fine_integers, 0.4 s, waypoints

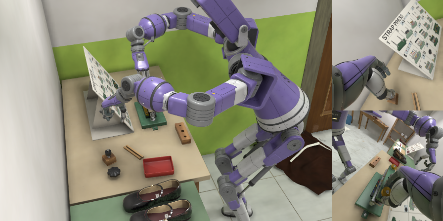R 501 -109 158, 0 -1 -100, -24 97 -1, 24, tips 15 27 124, 24 66 126, 6 66 125, -10 40 64. L 600 219 182, 0 0 -100, -94 34 0, 43, tips 15 -18 124, 23 -76 125, 6 -76 125, -10 -40 66. Base. Camera 335 1490 1155, 4 -80 -59, -100 -2 -3
50087,-10893,15750,3720,-31145,125,2369,1487,2723,12411,2383,6560,12565,592,6624,12544,-989,4043,6368,59996,21906,18217,18013,-25735,-35,4325,1537,-1751,12416,2318,-7563,12492,588,-7588,12529,-990,-4042,6596,0,0,0

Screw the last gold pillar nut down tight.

50069,-10862,15805,-8952,-30100,-2,869,1677,4288,12015,2238,5544,12302,588,5709,12194,-988,4044,5943,60020,21966,18264,18021,-25737,-30,4322,1510,-1727,12416,2322,-7569,12490,585,-7594,12525,-989,-4042,6606,0,7,-2
